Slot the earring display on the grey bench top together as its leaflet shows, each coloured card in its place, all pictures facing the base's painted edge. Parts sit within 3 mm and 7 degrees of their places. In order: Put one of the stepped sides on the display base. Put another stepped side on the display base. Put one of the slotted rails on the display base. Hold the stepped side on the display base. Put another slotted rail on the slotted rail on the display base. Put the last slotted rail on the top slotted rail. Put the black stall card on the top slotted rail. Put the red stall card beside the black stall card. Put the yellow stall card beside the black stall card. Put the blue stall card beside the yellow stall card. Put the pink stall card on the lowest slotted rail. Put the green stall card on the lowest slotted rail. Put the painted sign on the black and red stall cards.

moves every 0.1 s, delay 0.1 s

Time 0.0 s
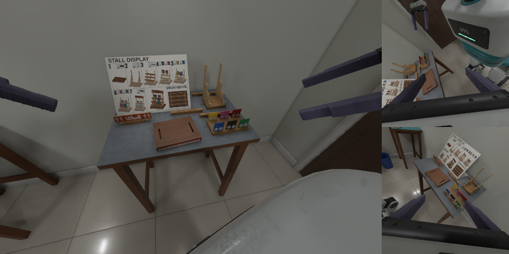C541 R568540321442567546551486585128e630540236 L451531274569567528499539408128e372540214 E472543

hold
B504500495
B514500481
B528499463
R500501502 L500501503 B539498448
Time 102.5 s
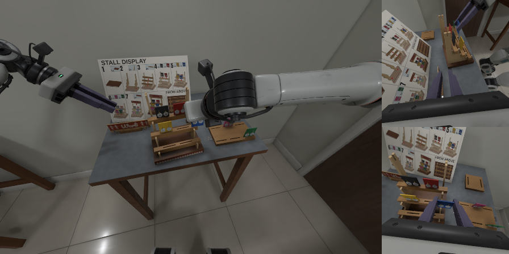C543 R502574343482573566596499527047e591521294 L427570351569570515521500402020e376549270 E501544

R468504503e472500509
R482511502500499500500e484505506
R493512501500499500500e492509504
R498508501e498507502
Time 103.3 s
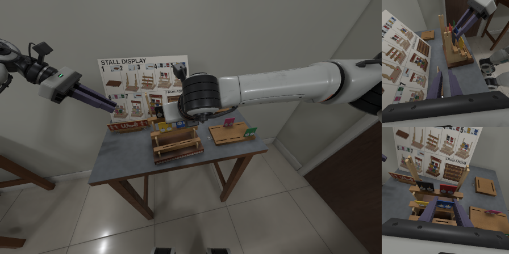C543 R490577344481573565596499529047e578521299 L427570351569570515521500402020e376549270 E501544

R500502499
R501504500
R501505500
hold
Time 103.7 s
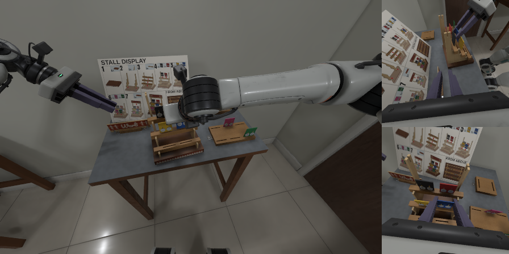C543 R491579344480573565596499529047e579522299 L427570351569570515521500402020e376549270 E501544

R500501500499500500500
hold
hold
R500502500501500500500
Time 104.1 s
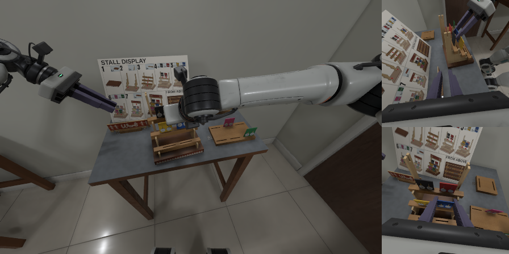C543 R491579344480574565596500529047e579522299 L427570351569570515521500402020e376549270 E501544

R500504500502500500500
R500505500502500501500
R500504500501500501510
R500502500500500500506
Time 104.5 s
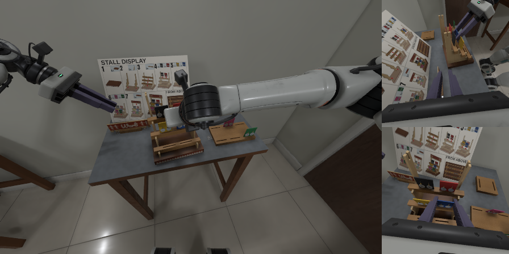C543 R491581344480572566596500529047e579523299 L427570351569570515521500402020e376549270 E501544

hold
hold
hold
hold
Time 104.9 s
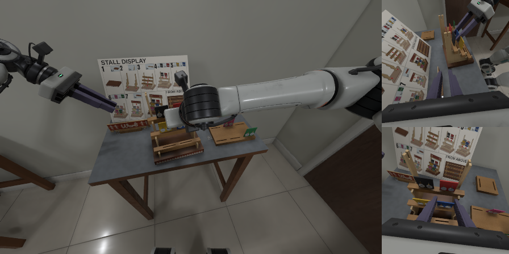C543 R491581344480572566596500529053e579524299 L427570351569570515521500402020e376549270 E501544

hold
hold
R501492498
R501484495
R502479493
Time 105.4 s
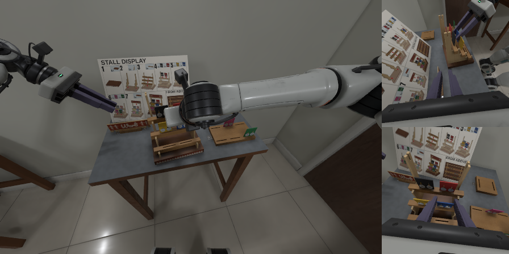C543 R491579344480572566596500529053e579523299 L427570351569570515521500402020e376549270 E501544

R503478492
R506475493
R512476494501501500500
R523485500
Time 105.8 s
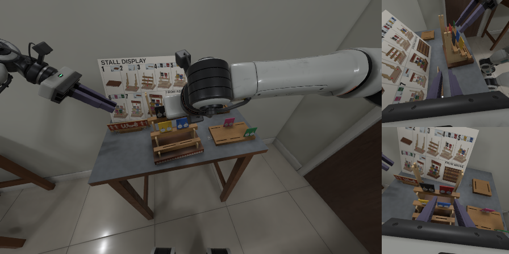C543 R494567340480572567596500529053e582517296 L427570351570570515521500402020e376549270 E501544

R533496506501501500500e531499488
R540507512501502501500e537505485
R543514516502502501500
R544518518502502500500
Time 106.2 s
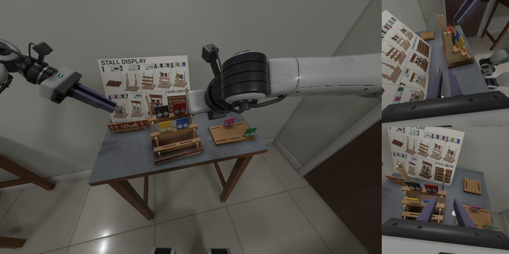C543 R508568344481570569596500527053e593517292 L427570351570570515521500402020e376549270 E501544

R544517519502502500500
R544517519502502500500
R544517519501502500500
R543518520501502500500e525512478
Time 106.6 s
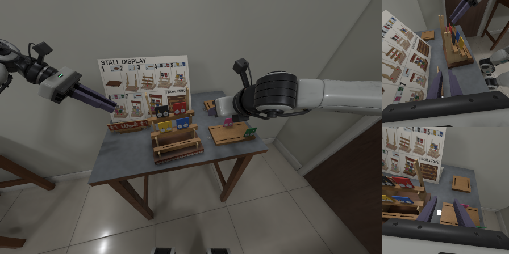C543 R527576352483568571597500524053e609525283 L427570351570570515521500402020e376549270 E501544

R540519520502502501500e521509479
R532522519502502501500e515512485
R522523516501502500500
R512519511
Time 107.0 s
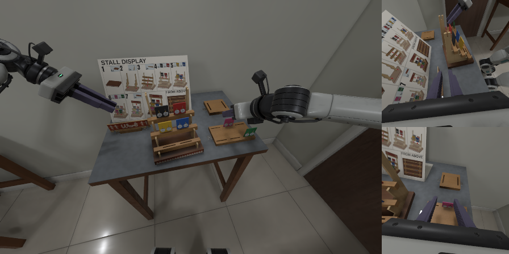C543 R543585360484567573598500522053e619531275 L427570351569570515521500402020e376549270 E501544

R505513507501501500500
R501506503
hold
hold
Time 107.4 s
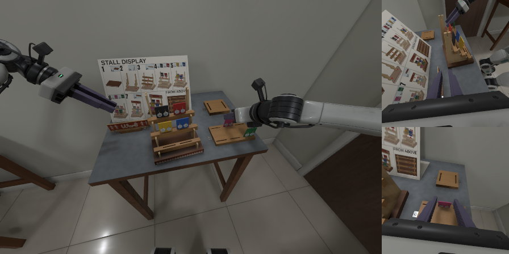C543 R545590363485566573598500521053e619534275 L427570351569570515521500402020e376549270 E501544

R499508503
R499516507
R499521508
R498521508
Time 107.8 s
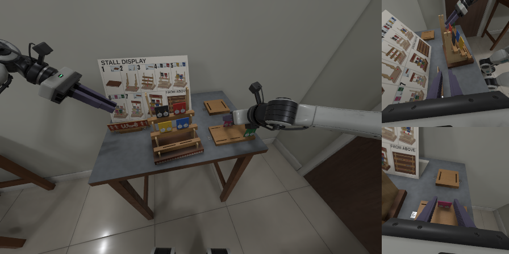C543 R545595365485566573598500520053e618537276 L427570351569570515521500402020e376549270 E501544

R498517506
R499511504
R499505502
hold
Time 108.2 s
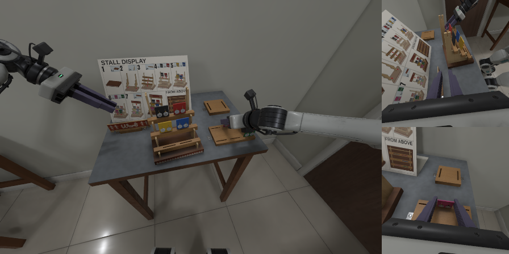C543 R544601367485566573598500521053e616540278 L427570351569570515521500402020e376549270 E501544

hold
R501500500500500500483
hold
hold
hold
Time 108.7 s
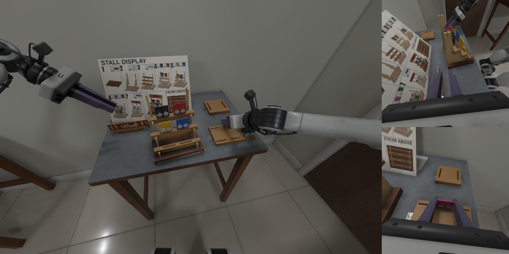C543 R544601367485566573598500521047e616540278 L427570351569570515521500402020e376549270 E501544

hold
hold
R500491499e502492499
R499481498e501486500
R496469494500499499500
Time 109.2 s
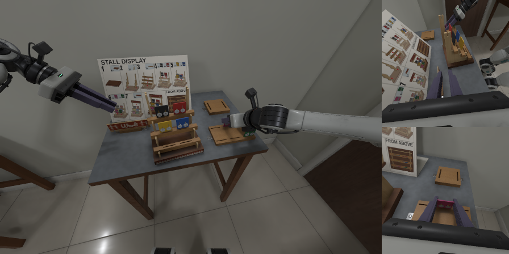C543 R544598367485566574598500521047e616538278 L427570351569570515521500402020e376549270 E501544

R490462489
R481464481499499500500
R472472474498499500500
R465482469499498500500e486486512
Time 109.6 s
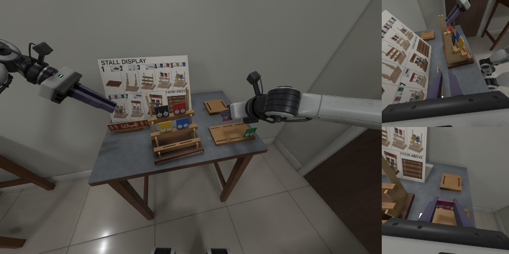C543 R538583361484566573598500522047e616532277 L427570351569570515521500402020e376549270 E501544

R462490467499498500500
R460496467
R458499468498499499500
R456500471498498499500
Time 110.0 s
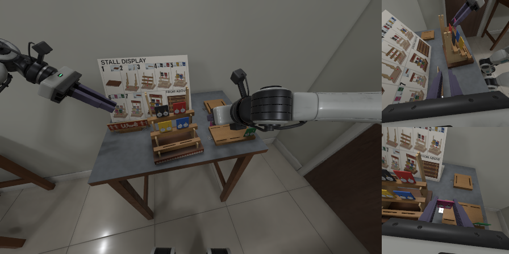C543 R521579346482568572597500524047e609527284 L427570351569570515521500402020e376549271 E501544

R455500474499498500500e460494524
R453500478499498500500e455494523
R451501481499498500500e451496521
R450503484499498500500e450500518
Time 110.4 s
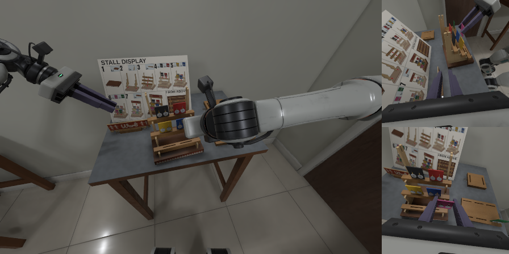C543 R501579335481569570596499527047e591525295 L427570351569570515521500402020e376549271 E501544

R451505487499498500500e450500513
R458511490
R467516492
R481516495500498501500
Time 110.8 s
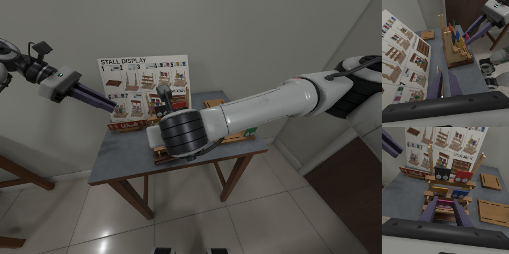C543 R480583330480570569596499528047e565526302 L427570351569570515521500402020e376549271 E501544

R492514498
R498508499
R500502500
hold
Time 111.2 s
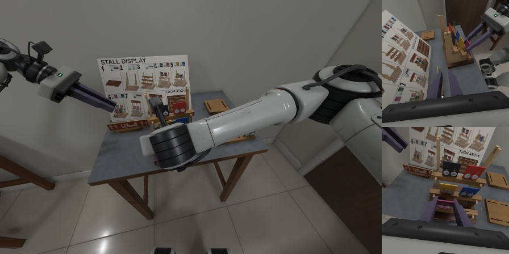C543 R478587329479570568595500530047e564529302 L427569351569570515521500402020e376549271 E501544

hold
R500501500
R500502501499501499500
R500504501
R500504500500500500500
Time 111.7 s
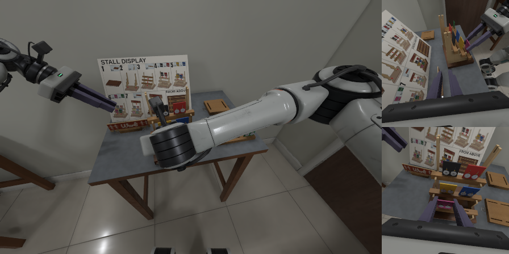C543 R478588329480571568596499529047e563529302 L427569351569570515521500402020e376549271 E501544

R500503500
hold
hold
hold
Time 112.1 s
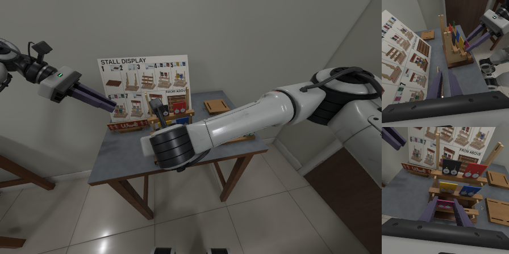C543 R478589329479570568596499529047e564530302 L427569351569570515521500402020e376549271 E501544

R500502500501500500500
R500504500502500501500
R500505500
R500504500501500500510
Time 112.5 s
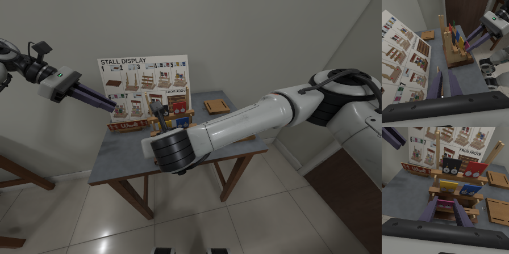C543 R478590329479569569596500530047e563530302 L427569351569570515521500402020e376549271 E501544

R500502500500500500506
hold
hold
hold
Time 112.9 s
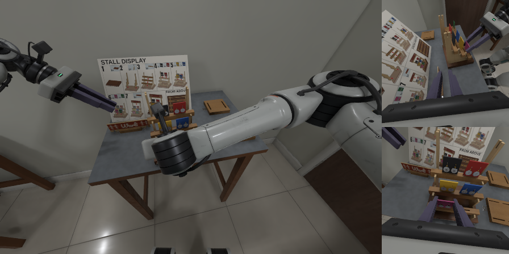C543 R478590329479569569596500530053e563531302 L427569351569570515521500402020e376549271 E501544

R500500501
hold
hold
hold
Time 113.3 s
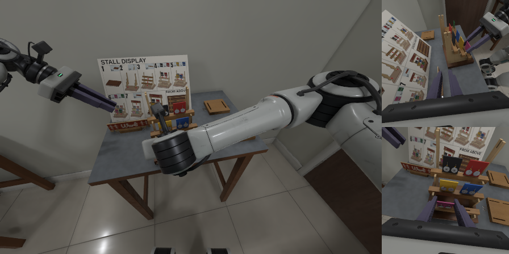C543 R478591329479569569596500530053e564531302 L427569351569570515521500402020e376549271 E501544

R501492497
R502483494
R502478492
R503477491
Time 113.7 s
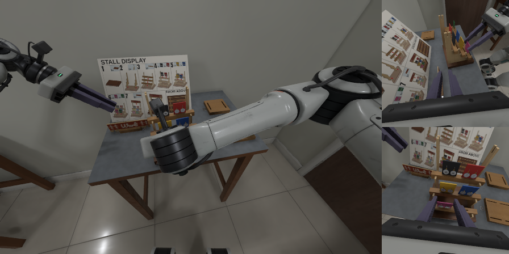C543 R478586328479569569596500530053e564529302 L427569351569570515521500402020e376549271 E501544

R506475493
R511477495
R523486503501501500500e523490496
R535497512501502500500e536496494
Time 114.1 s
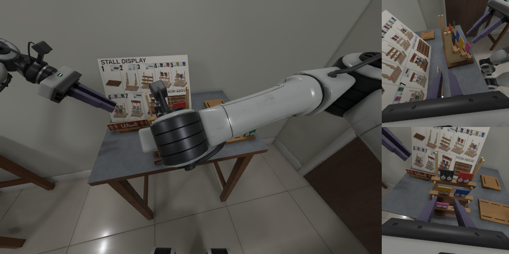C543 R482576325479569569596500530053e567524301 L427570351570570515521500402020e376549271 E501544

R542506519e545502490
R545512521500501500500
R546514521500502500500
R547513520
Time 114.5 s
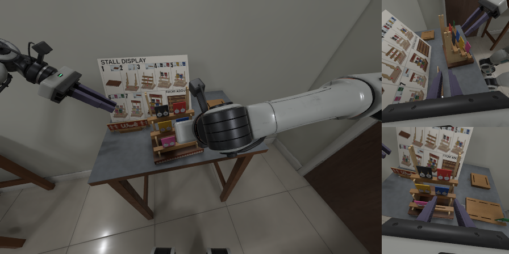C543 R501579333480568570596500527053e586524297 L427570351569570515521500402020e376549270 E501544

R548511517501501500500
R550509515501502500500e544505471
R551506512
R551502509501502500500
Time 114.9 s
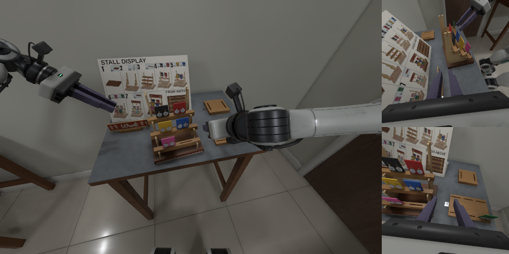C543 R522584340482568571597500525053e607529286 L427570351570570515521500402020e376549270 E501544

R552501506
R553499505500502500500e535502455
R553499504500502500500e531503453
R551501504501502500500e526505454
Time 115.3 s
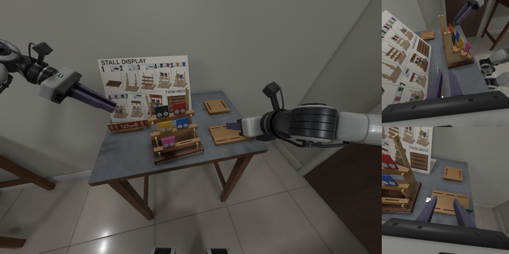C543 R545584343483567572597500523053e624532267 L427570351570570515521500402020e376549270 E501544

R545506505
R537510506
R523513507500501500500
R510512506
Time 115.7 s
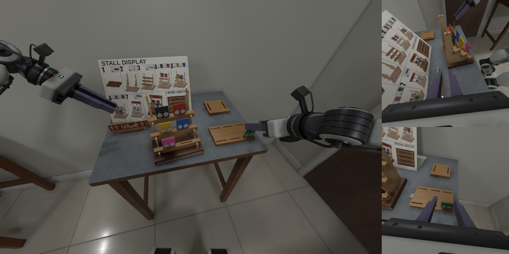C543 R564588345484566573598500521053e633535250 L427571351569570515521500402020e376549270 E501544

R503507503
hold
hold
R499508503500501500500
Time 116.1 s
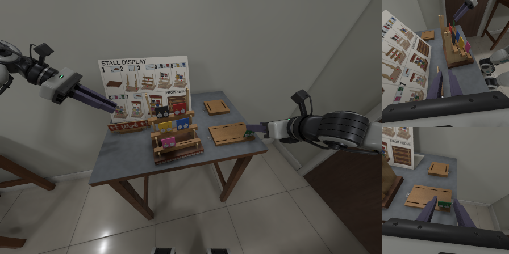C543 R565590346484566573598500521053e633536250 L427571351569570515521500402020e376549270 E501544

R498516506
R498521508
R498522508501500499500
R498517506
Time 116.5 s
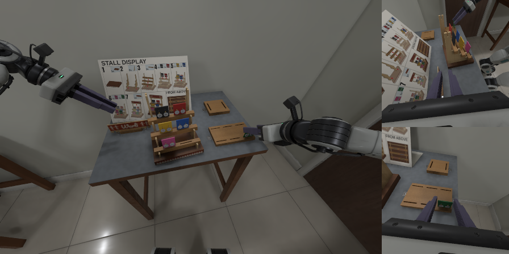C543 R564597349485566573598500520053e632537253 L427571351569570515521500402020e376549270 E501544

R499511504500500500500
hold
hold
hold
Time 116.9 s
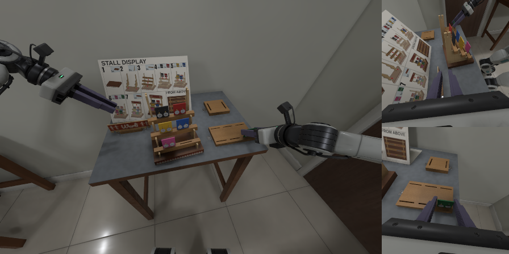C543 R564601351485566574598499520053e631539255 L427571351569570515521500402020e376549270 E501544

R500500500500500500483
hold
hold
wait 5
R500491500e501494500
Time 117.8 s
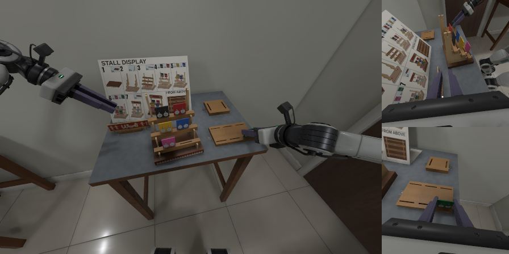C543 R564601351485566574598499520047e631539255 L427571351569570515521500402020e376549270 E501544

R498481499e502491498
R490473496e499490501
R479471494499499500500
R464476492499498499500
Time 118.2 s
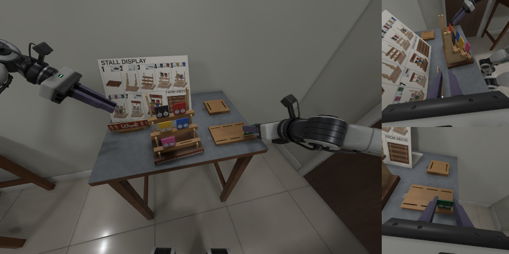C543 R561592350485566573598500521047e630534257 L427570351569570515521500402020e376549271 E501544

R454482490499498499500
R449488489499499500500e475490540
R447491488499498500500e471490541
R447493488499498500500e465491541
